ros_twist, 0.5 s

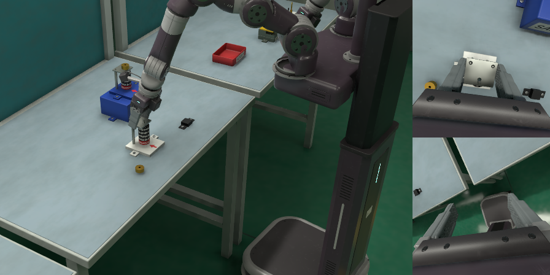R 268 -187 1059, 36 24 -90, -12 -95 -30, 94. L 445 474 947, 33 5 -94, 14 -99 0, 55. Base. Camera -663 1607 1925, 50 -67 -55, -80 -61 2

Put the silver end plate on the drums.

right_twist: {linear: {x: 0.000, y: 0.000, z: 0.000}, angular: {x: 0.00, y: 0.00, z: 0.00}}
right_gripper: {position: 0.094}
left_twist: {linear: {x: 0.000, y: 0.000, z: -0.005}, angular: {x: 0.00, y: 0.00, z: -0.02}}
left_gripper: {position: 0.074}
cmd_vel: {linear: {x: 0.000, y: 0.000}, angular: {z: 0.000}}
